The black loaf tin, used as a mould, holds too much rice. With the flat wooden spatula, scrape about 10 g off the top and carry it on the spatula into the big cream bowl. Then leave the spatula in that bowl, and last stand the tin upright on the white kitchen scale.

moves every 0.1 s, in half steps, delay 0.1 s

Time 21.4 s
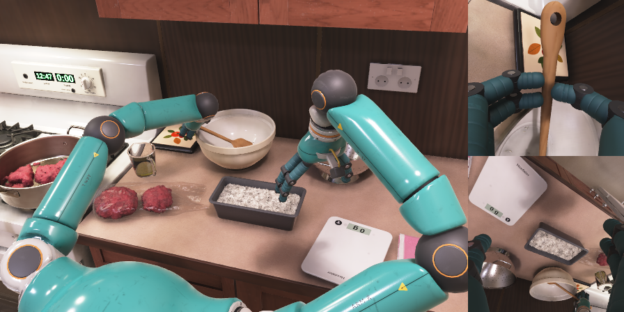C533 R532637429493597525404500473118t500432646i512567647m488567647e569619360 L453673565467562572537439570006t500514630i512491630m488491630e417628473

Rt500507500i500489500m500489500 Lt500503499i500496500m500497500
Rt500506500i500489500m500489500 Lt500507500i500492500m500492500
Rt500506500i500488500m500488500 Lt500511501i500487500m500487500
Rt500507500i500489500m500489500
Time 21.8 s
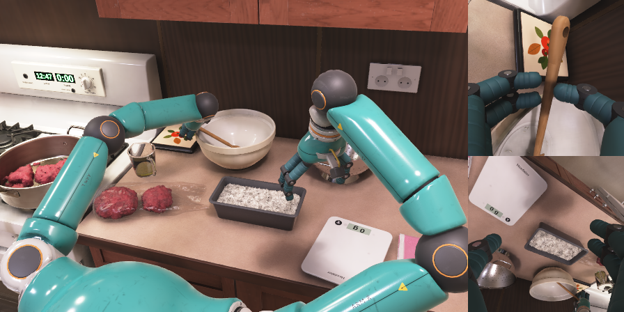C533 R532637429493597525404500473097t500441646i512555647m488555647e569619360 L453673565467562572537439570012t500516629i512488630m488488631e417628473

Rt500507500i500489500m500489500
Rt500508500i500488500m500488500
Rt500508500i500488500m500488500
Rt500509500i500488500m500488500
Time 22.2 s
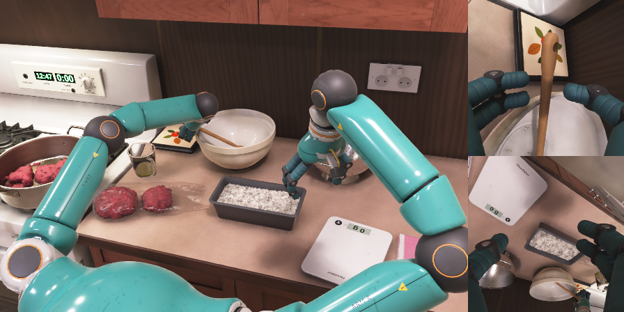C533 R532637429493597525404500473076t500449646i512542647m488542647e569619360 L453673565467562572537439570033t500526630i512476630m488476631e417628473

Rt500509500i500488500m500488500
Rt500509500i500495500m500495500 Lt500500499
Rt500512500i500495500m500495500
Rt500512500
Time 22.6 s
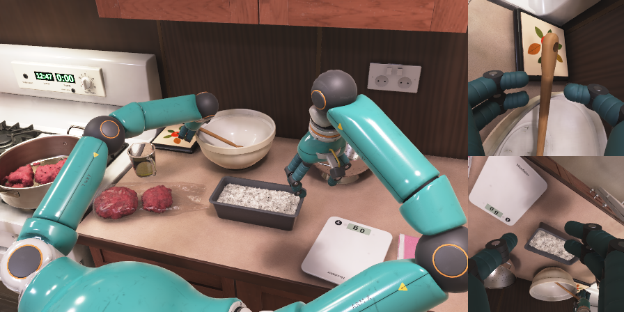C533 R532637429493597525404500473050t500461646i512527647m488527647e569619360 L453673565467562572537439570034t500526630i512475630m488475631e417628473

Rt500503499i500496499m500496499
Rt500512496i500489497m500489497
Rt500503499i500498499m500498499
Rt500512497i500493498m500493498
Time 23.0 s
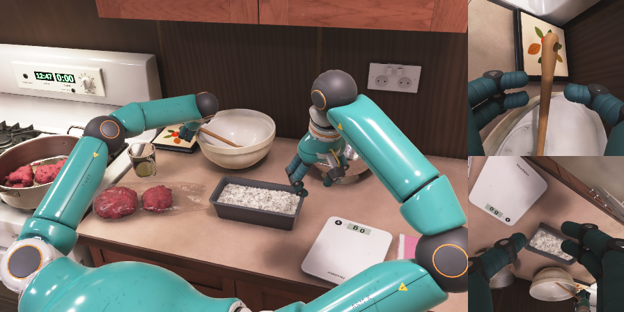C533 R532637429493597525404500473035t500471645i512523646m488523646e569619360 L453673565467562572537439570034t500526629i512475630m488475631e417628473

Rt500499502i500505502m500505502
hold
hold
Ri500503500m500503500
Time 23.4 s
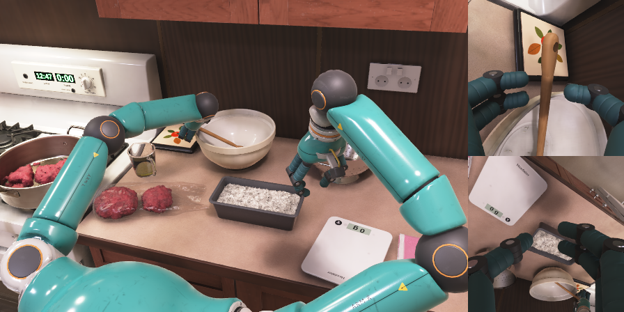C533 R532637429493597525404500473027t500477644i512521646m488521646e569619360 L453673565467562572537439570034t500526629i512475630m488475631e417628473

L502494496
L504480488
R500504504500502500500 L511468476501498497500
R500512519499506503500 L515460464498494494500
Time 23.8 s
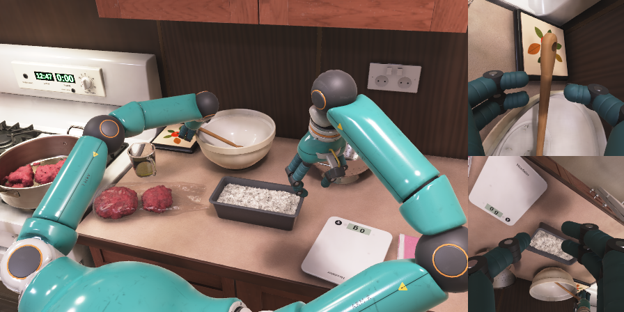C533 R532637429493597525404500473033t500474646i512525646m488525646e569619360 L453672564467562572537439570034t500526629i512475630m488475631e417626472

R501518531499508503500 L517464456495488489500
R501522538500510504500 L518476455491480482500
R499524539500512504500 L520488454490476478500
R502526539499512506500 L518492455491474475500
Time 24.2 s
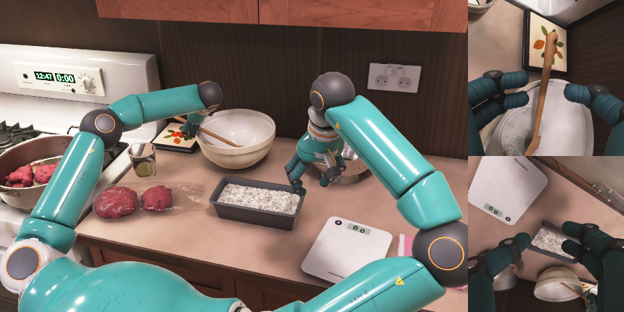C533 R532640435492596525402498479034t500474646i512525646m488525646e568619362 L457664555467567567526438574034t500526629i512475630m488475631e418622469

R502524539500512504500 L518494455491474475500
R502524539500512504500 L517498456489474476500
R501524538500512504500 L515500457489476476500
R501524538500512504500 L514504460488476474500
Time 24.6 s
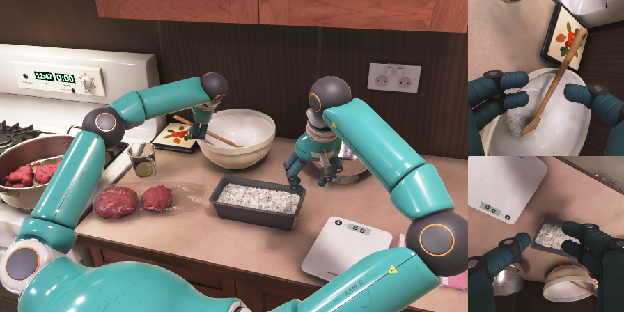C533 R533646444491596525401494488034t500474646i512525646m488525646e567617366 L461663545468577556499441581034t500526629i512475630m488475631e420620468

R502524539500512504500 L514506460488474474500
R500524540499512506500 L515510461491474475500
R500524540498512504500 L514512462491476475500
R501524538500512504500e493500526 L512516464489476476500
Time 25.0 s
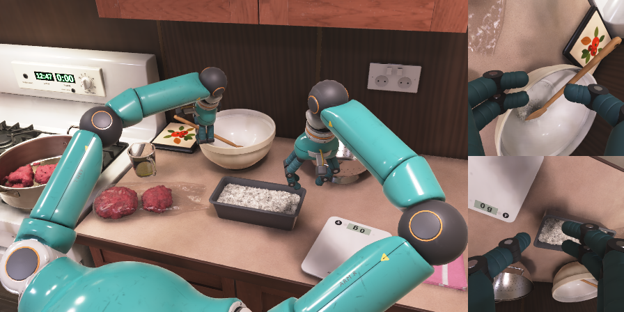C533 R533650451490596526400491496034t500474646i512525646m488525646e565616370 L464665537474585545476449583034t500526629i512475630m488475631e418619468

R501524538500512504500e497504525 L510518465489474476500e484492501
R501524538500512504500 L515520464489474476500
R501526538500510504500 L515518464490476473500
R501528538500510504500 L510522465490476473500
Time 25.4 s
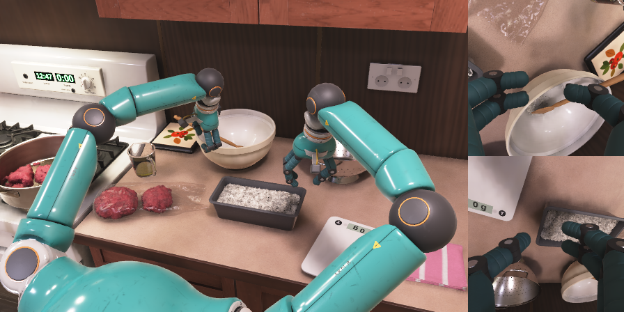C533 R533656460490596526401488506034t500474646i512525646m488525646e563616376 L468668528484593534450463578034t500526629i512475630m488475631e414617468

R501528538499510503500 L510520465489476476500
R501528535499512503500 L512520464489474476500
R502530532500510504500 L513520465489474476500
R500532533500510504500 L513518465491476475500
